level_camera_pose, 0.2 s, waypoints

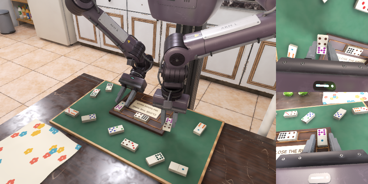R -65 546 689, -45 50 -74, -86 0 52, 37. L 108 523 544, 0 100 0, -93 0 36, 27. Base. Camera 1354, 0 58 81, 100 0 0
R484637422455550426414500552037 L527631386500600500407500536027 B500500500

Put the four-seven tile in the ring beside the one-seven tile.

R483633423457555428414500552037 L527631386500600500407500536000
